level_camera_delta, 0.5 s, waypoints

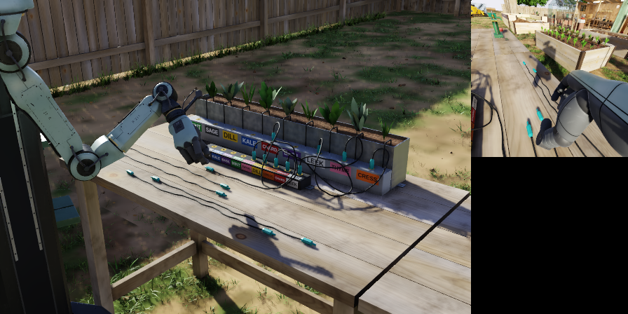R -106 650 1548, 52 86 1, 2 0 -100, 29, tips 22 23 129, 22 90 131, 8 53 89, -13 48 80. Base. Camera 760, -1 38 92, 100 3 0

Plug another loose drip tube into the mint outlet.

R521568522500513500501t499499500i500500500m499500500r500500500
